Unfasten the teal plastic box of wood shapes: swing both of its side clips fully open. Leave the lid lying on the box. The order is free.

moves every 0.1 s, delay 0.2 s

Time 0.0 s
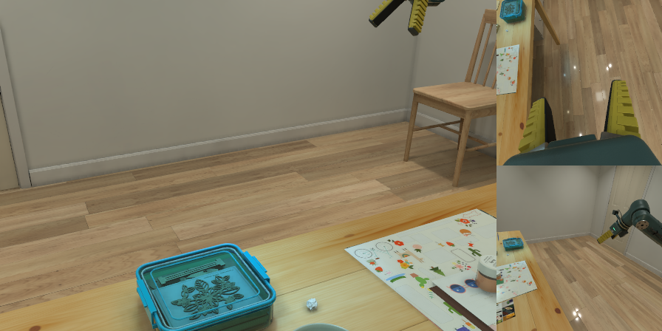C523 R585541547449582472447496585092e631526628

hold
B501500501
B504500503
B507500505
B511500508
B515500511
B519500514
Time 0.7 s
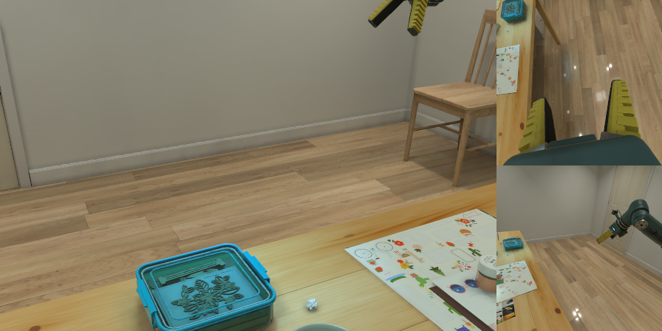C523 R584541546450582471446496584092e629526627

B523499516
B526499519
B530499522
B534498524
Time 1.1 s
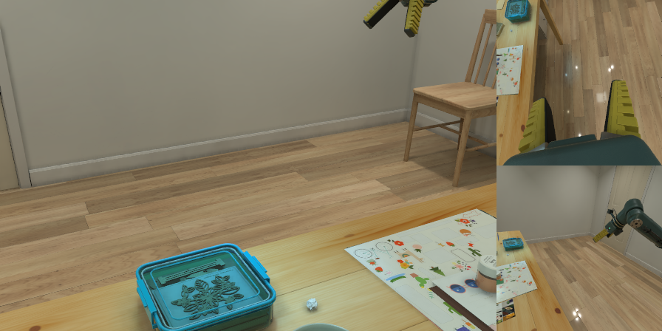C523 R580541541451581469443496582092e622526624

B537497526
B540496528
B544494531
B548493533
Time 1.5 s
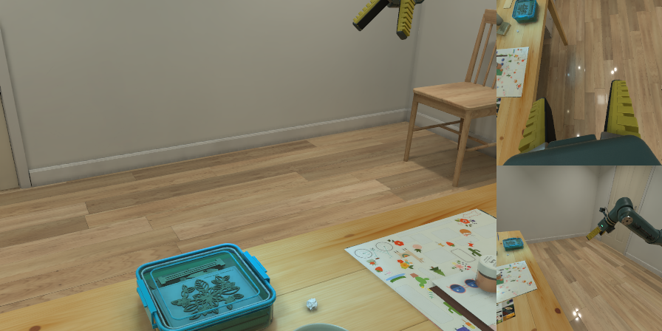C523 R573541531453581466437496578092e608526618

B551492534
B554490536
B556487538
B559485540
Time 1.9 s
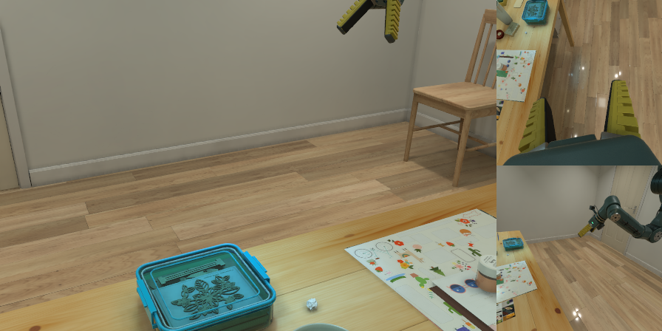C523 R562541519457581461430496571092e589526609

B561483541
B563480542
B564477543
B565474544
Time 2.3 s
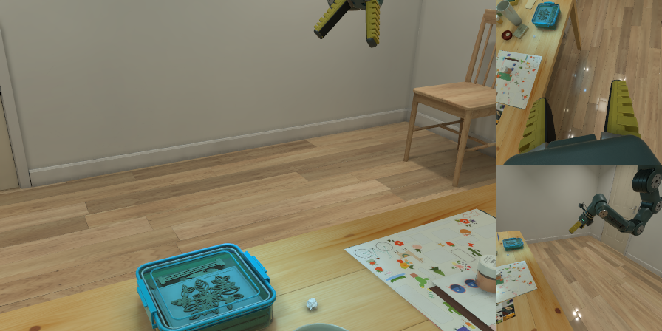C523 R548541505461581457422496562092e564526597

B566472545
B567469546
B566466546
B565464547
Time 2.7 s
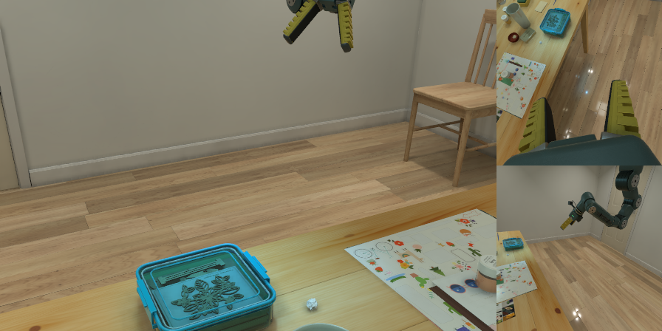C523 R532541491468581452414496551092e535526584

B564461547
B563459547
B561457546
B559455546
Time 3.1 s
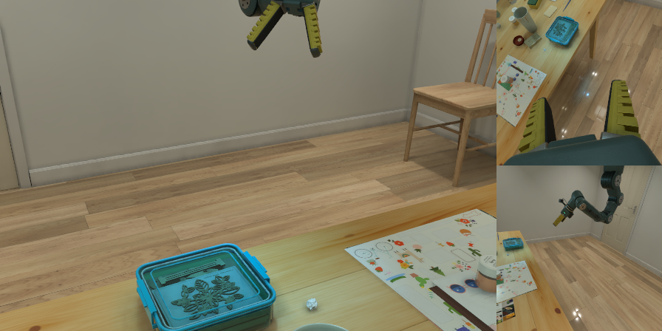C523 R514541477475581448408496538092e505526570

B557454545
B554453545
B550452544
B547452543
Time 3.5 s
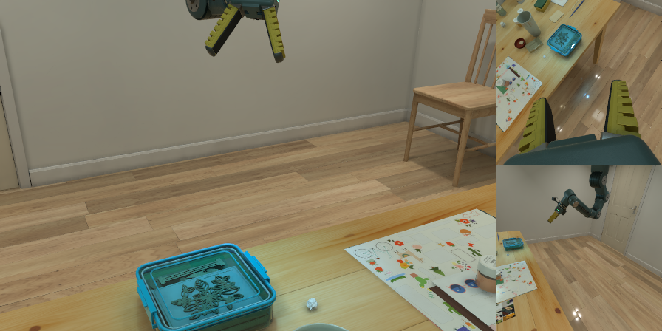C523 R497541464482581445403496525092e474526555

B544452542
B541453540
B538454539
B534455538
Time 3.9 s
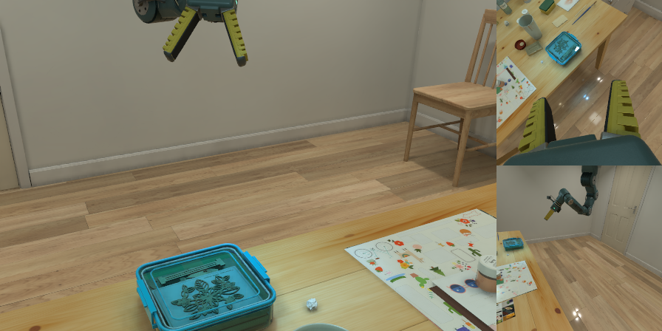C523 R481541455490581443401496512092e447526542

B531456536
B528458534
B525461532
B523463530
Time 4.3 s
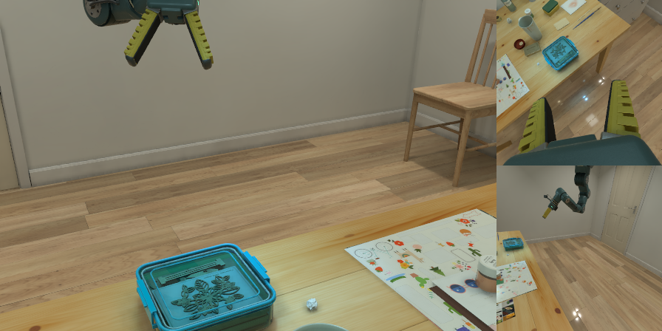C523 R467541448496581442400496501092e423526530

B520466527
B517468525
B514471523
B512474521
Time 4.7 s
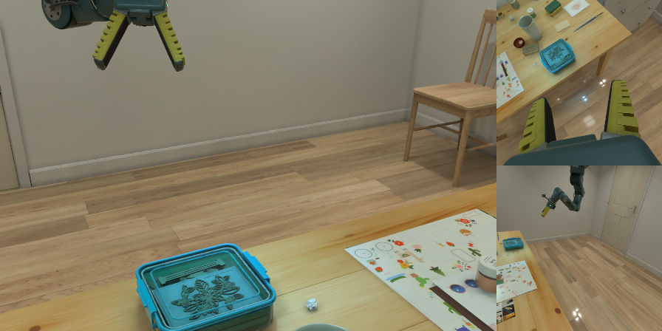C523 R457541443502581442400496491092e406526521

B511478518
B509481515
B507484513
B505487511
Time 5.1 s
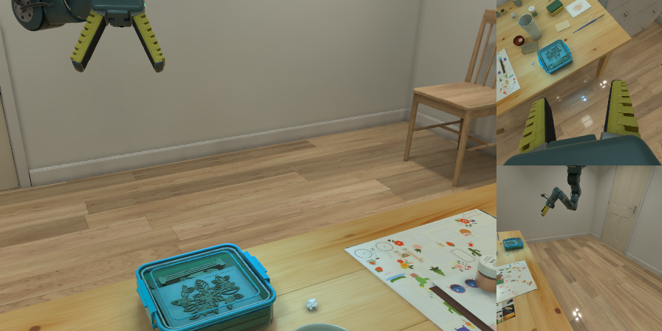C523 R450541441506582442401496485092e394526515

B504491508
B503495504
hold
hold
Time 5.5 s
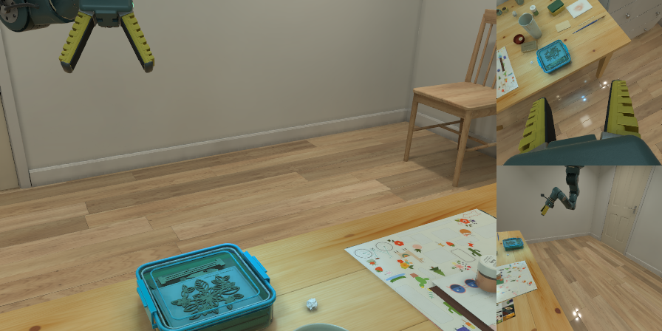C523 R446541440508582443402496482092e388526512

hold
hold
hold
R500502500
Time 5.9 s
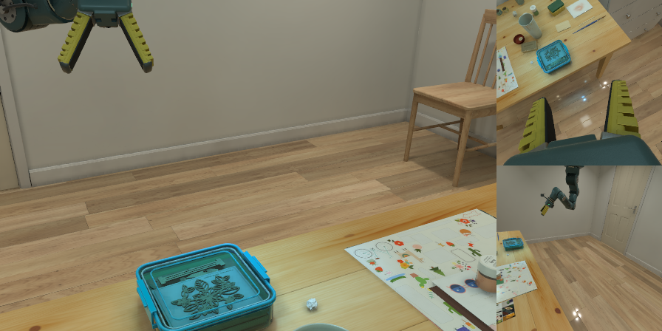C523 R446541440508582443402496481092e388526512

R500507500e500507500
R500514500e500515500
R500521500e500520500
R500526500e498521501
R500524500e498521501
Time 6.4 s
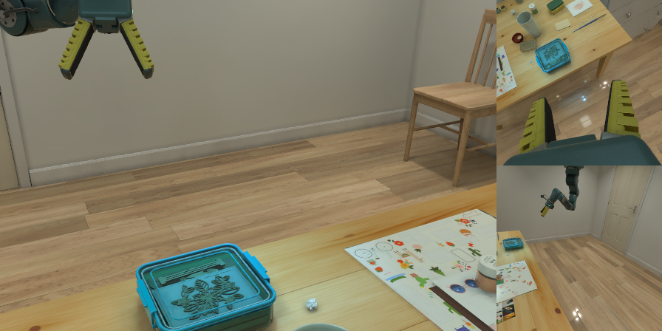C523 R446545440508582443402496481092e387529512

R500521500e499520500
R500519500e500520500
R500519500e500521500
R500519500e501521500
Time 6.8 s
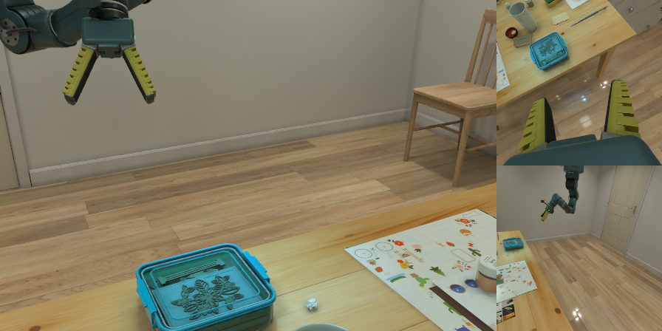C523 R446555440508581443402496481092e387538513

R500520500e500521500
R500517500e501520499
R500510500e502515499
hold
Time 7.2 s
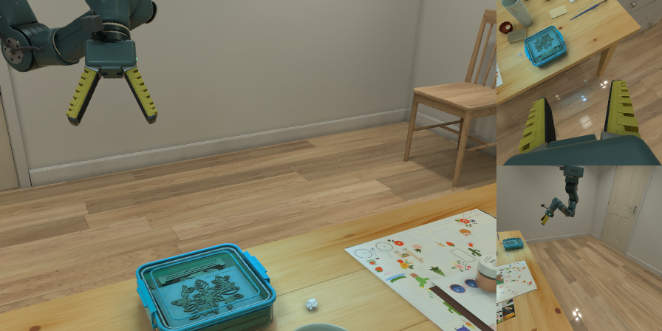C523 R446564440508582443402496481092e387547512

hold
hold
hold
hold
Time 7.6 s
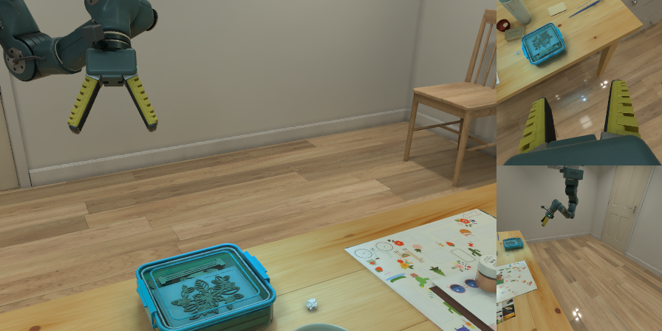C523 R446566440508581443402496481092e388551512

R506500490498499500492
R512500479496498499479
R518500469495497498500
R520501464494496498477
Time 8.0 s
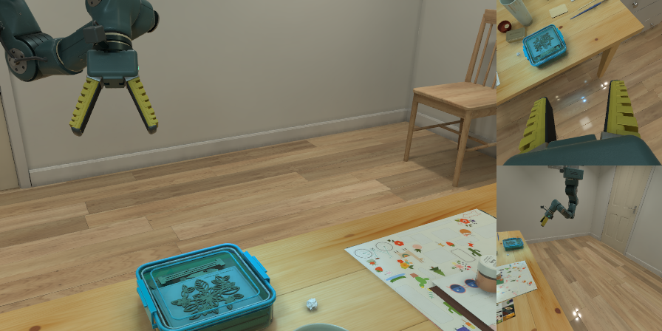C523 R448566437508580441402496481085e389551512

R523501460493496498500
R524502458492496498477
R525503457492496497500
R524505457492495497478
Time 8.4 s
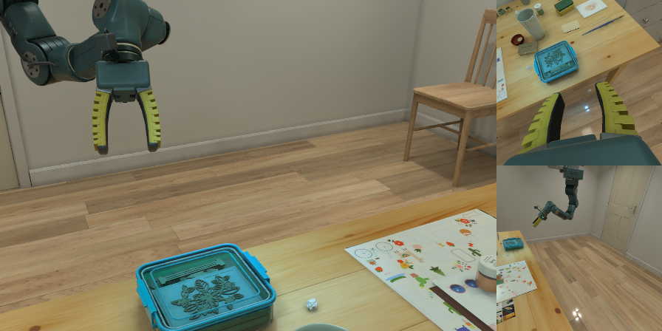C523 R457567421513575435403496476055e398552507

R524507457492495498500
R523509458492495498484
R523511458491495497500
R521514459492496497500
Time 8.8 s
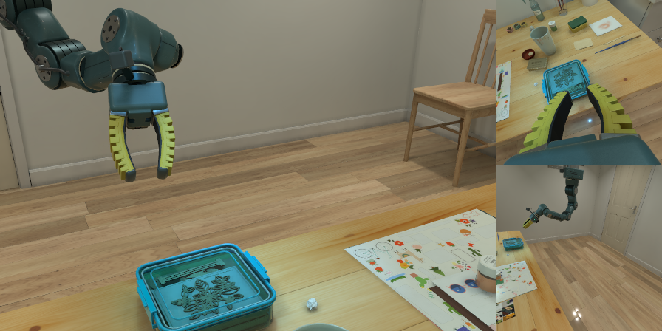C523 R467569402520567428405496470027e408552499

R519517463493496498500
R516518468495497498500
R511518477497498499500
R508514484
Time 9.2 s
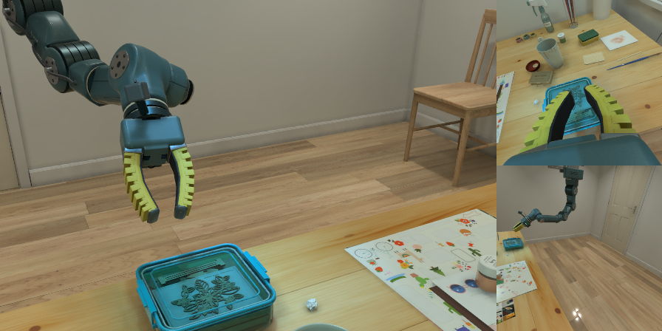C523 R476576385526558423406495465022e416551489

R504509492
R501503497500500499500
R500501500
hold
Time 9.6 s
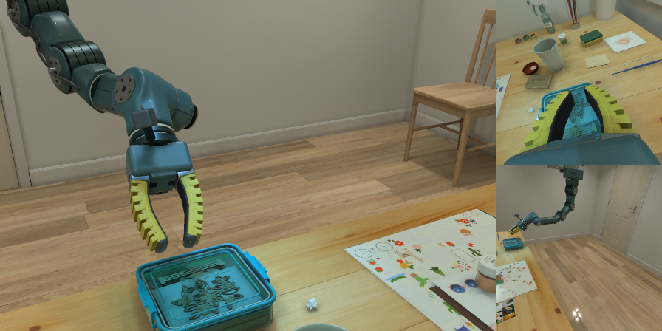C523 R478581378527557422407495464022e420550484

R500502500
R500508500
R500515500
R500521500
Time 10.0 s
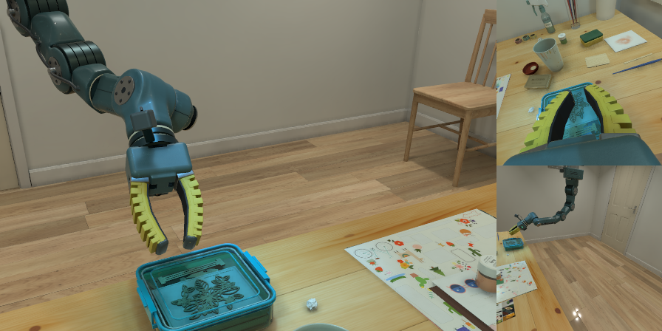C523 R478581378527557422407496464022e420550484

R500525500
R500522500
R500516500
R499514501
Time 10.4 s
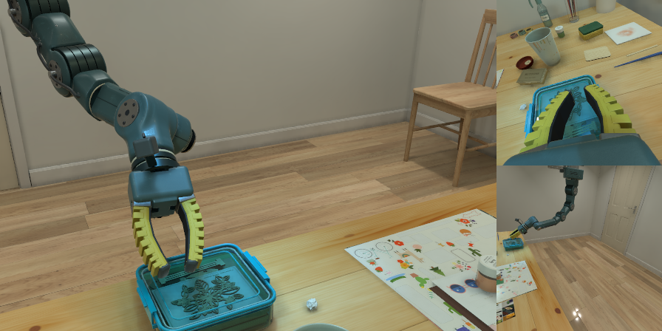C523 R478591378527557422407496464022e420552484

R497515502
R497512502
R495514503501500501503
R494516504
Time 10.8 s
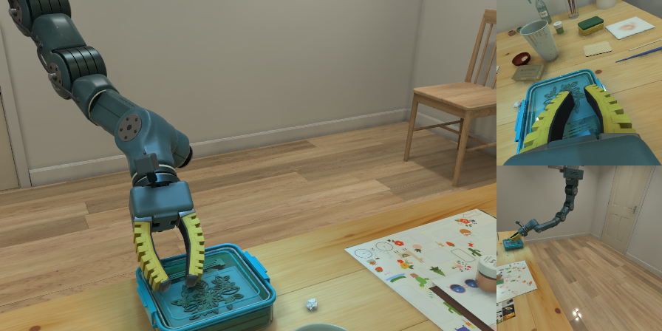C523 R478595378528556422407496464021e420553483

R492517504501501502509
R491517504
R491517504502500503510
R489517504
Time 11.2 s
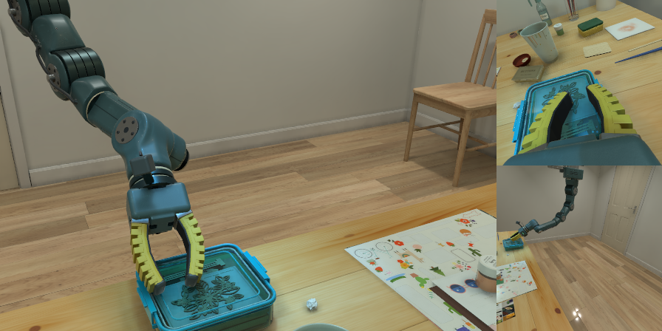C523 R477595378529554421407497464030e419553484

R489517504503501502512
R490516503
R491514503502501502504
R491512502503501501500
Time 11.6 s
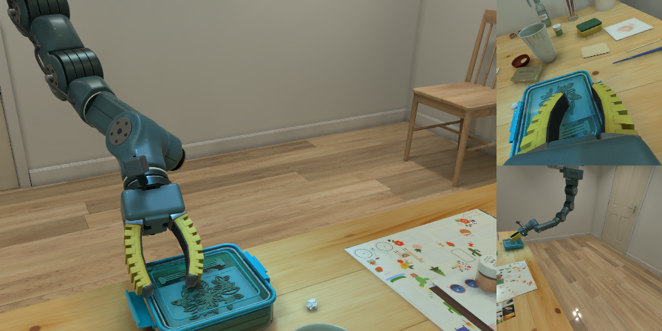C523 R476595377530554421407498464046e418554484

R494510501504500498503
R494510500504500496500
R495510501504500494500
R496510501505500493500
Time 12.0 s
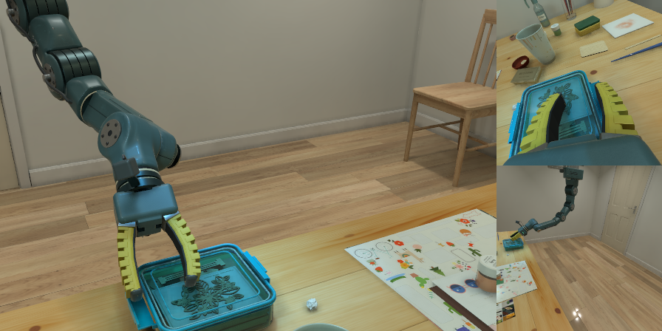C523 R474596377532555423407503464056e417553484

R497510501504500493500
R497509501503500495500
R497509501503501497500
hold
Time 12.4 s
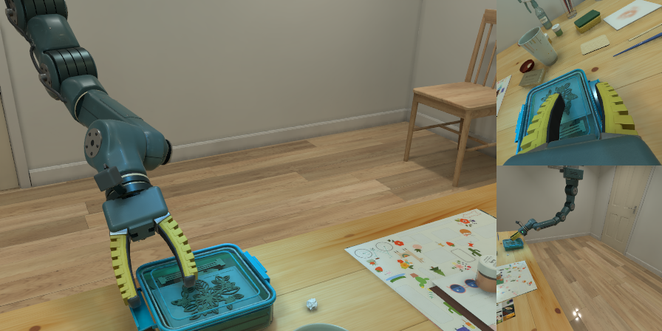C523 R473597377539554426408517464057e416553484

R498506501
R499500501500500503500
R501492500499500505495
R504484501498500507500
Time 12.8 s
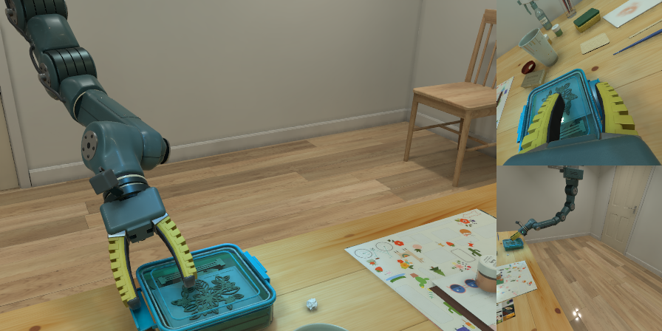C523 R473597376540555427408519465057e415553484

R509479502497500508479
R518486508498500506500
R528491514499500503473
R535498518499500502500
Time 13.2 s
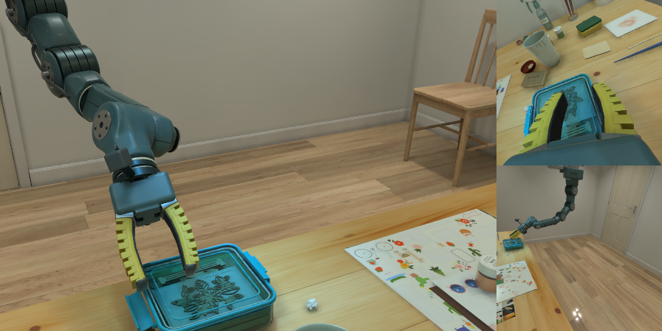C523 R476591377534556425407509464041e417552484

R537502519499500502500
R531506516
R522505510500500501500
R510504505
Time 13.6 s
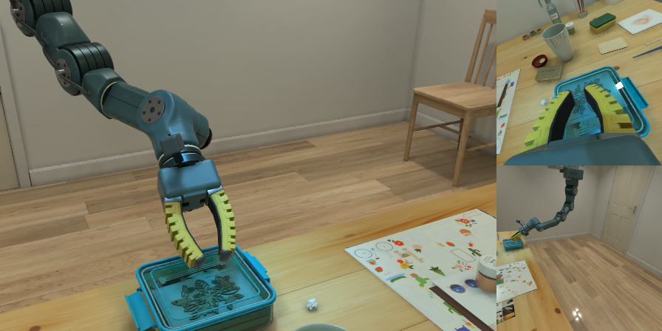C523 R491590385532557424407505464021e423551485

hold
R500500500
hold
hold
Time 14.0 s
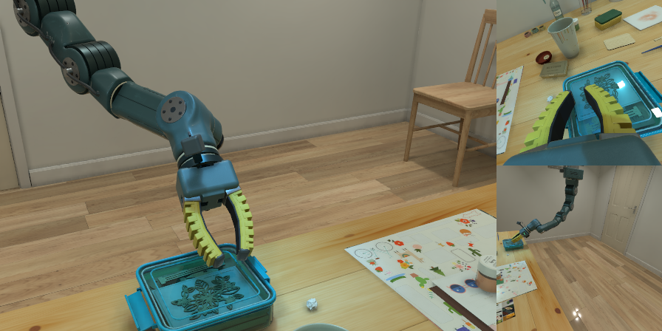C523 R495591387532557424407504464021e426550484

hold
R499505501
R499510501
R498513502
R497513502
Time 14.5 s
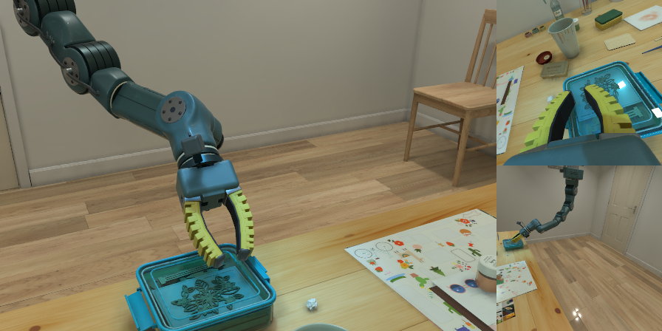C523 R495592387532557424407504464021e426550484

R496512502
R495513503500500500503
R495515504
R496516505502500501511
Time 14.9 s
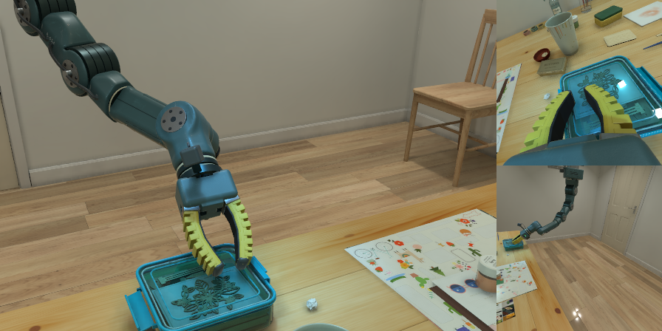C523 R494595387532556424407504464021e426551485

R496516505
R496516505503501501511
R497516506
R497516505502500501510
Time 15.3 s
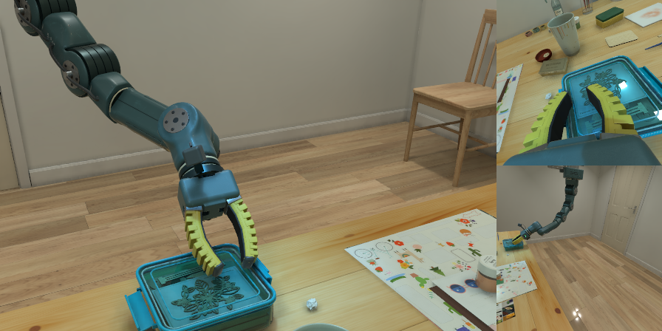C523 R495595387533555423407504464031e426552485

R498515505502500501500
R497513504503501502503
R499511504502501503500
R500509503501501505503
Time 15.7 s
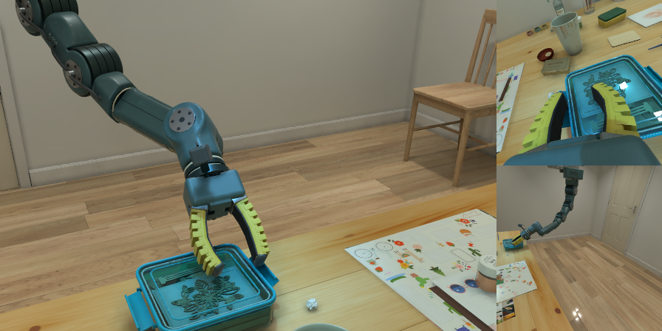C523 R497595388533554423407503463048e427552485

R501510502499501507500
R500510502498500508500
R499509501498500508500
R499509501498500508500
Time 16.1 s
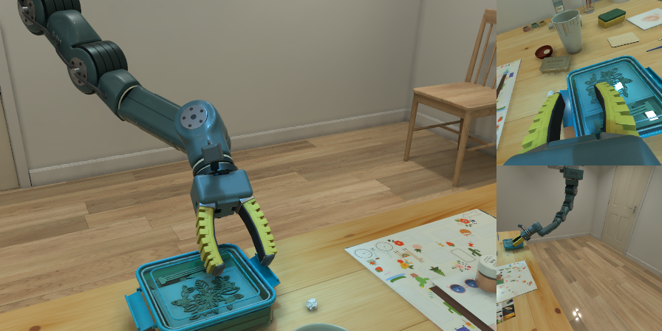C523 R499596389527556422407495464056e430550484

R499509501499500507500
R498508501499500505500
hold
hold
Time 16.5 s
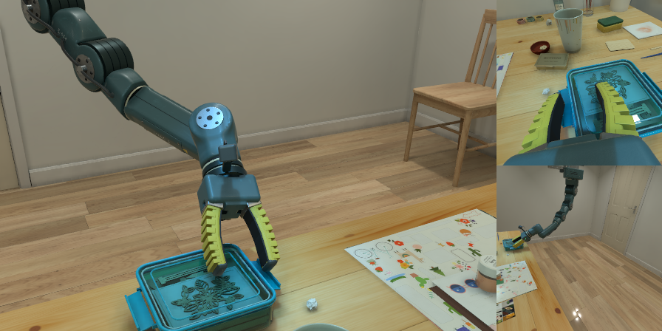C523 R499597389521555419408483465057e433548483

R498500499502500499500
R499491500503500497506
R497479504502500496500
R494470510501500496514
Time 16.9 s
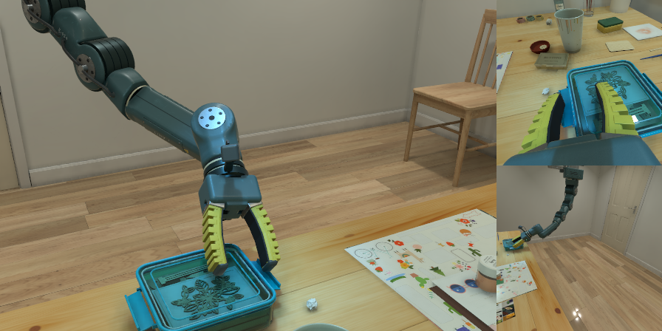C523 R499597389521555419408482464057e433548483

R486469520502501496500
R479470527502501496511
R475475533502500495500
R473479535502500495510
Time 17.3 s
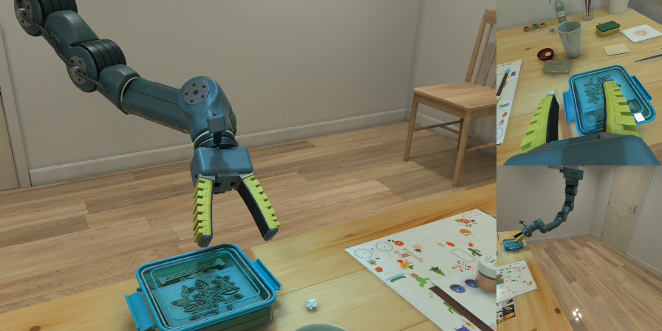C523 R496585394524556421407489464074e427551488

R473484534502500496500
R475488531501501496500
R479492526501501497500
R484494520
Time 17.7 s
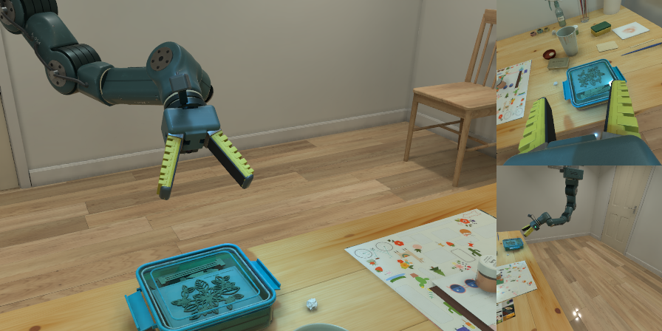C523 R485576409529557423407497463092e412555499

R491497510
hold
R500500500
hold
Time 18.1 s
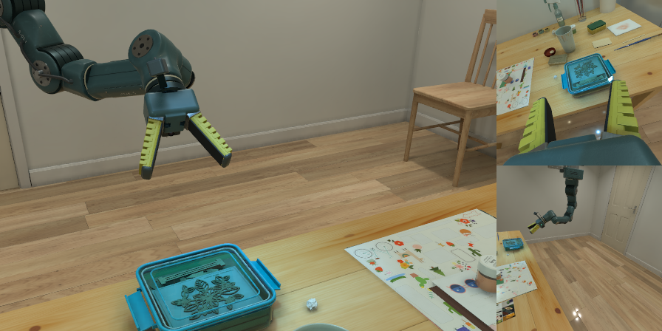C523 R478573417530557423407500464092e403556505

hold
hold
hold
hold
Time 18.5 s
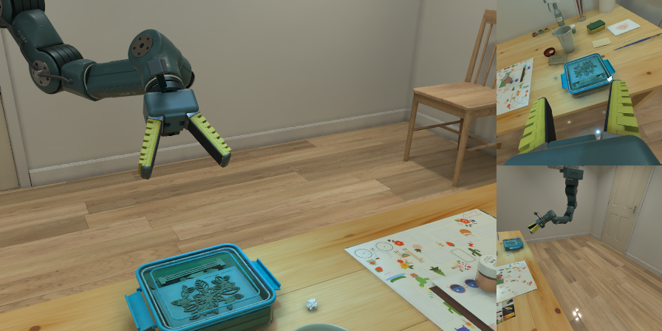C523 R478573417530557423407500464092e403556505

hold
hold
hold
hold
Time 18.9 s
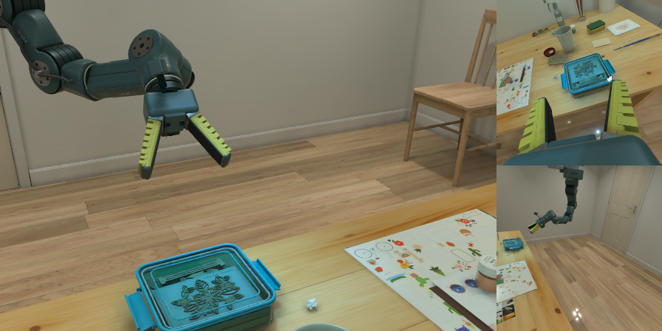C523 R478573417530557423407500464092e403556505

done
